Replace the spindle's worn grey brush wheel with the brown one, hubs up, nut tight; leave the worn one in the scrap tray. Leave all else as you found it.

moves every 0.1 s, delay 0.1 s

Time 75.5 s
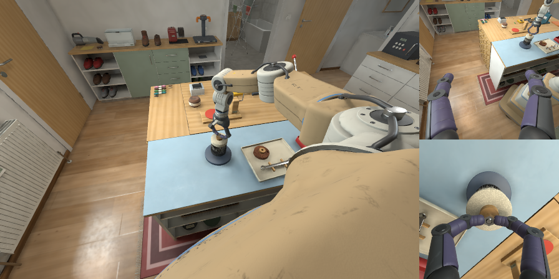C547 R517646389499600500415500552012t500485629i500514630e552555359 L365562212513551585599491490126t500575646i500426647e411534134 E458548

R499503503499445500500
R499503503499446499500
R499503504500446499500
R499503504500446500500
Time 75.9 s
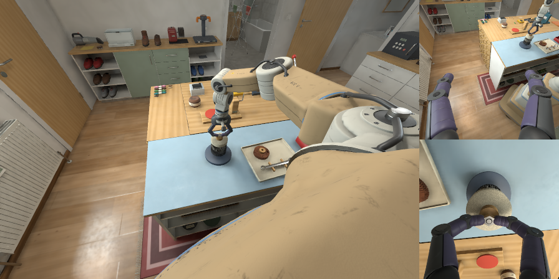C547 R517646389500600500406500467012t500485630i500514631e551553359 L365562212513551585599491490126t500575646i500426647e411534134 E458548

R499503503499445500500
R499503503499445500500
R499503504500446500500
R499503504500446500500
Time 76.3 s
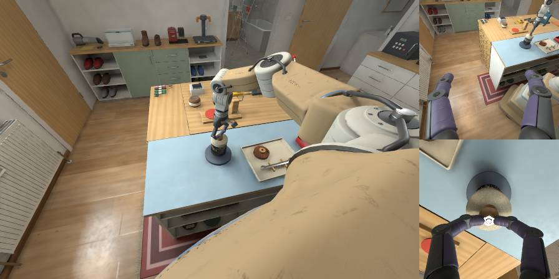C547 R517646389500600500457500410012t500485630i500514630e551550360 L365562212513551585599491490126t500575646i500426647e411534134 E458548

R499503504500446500500
R499503504499446500500
R499503504499446500500
R499503504500445500500e503490501
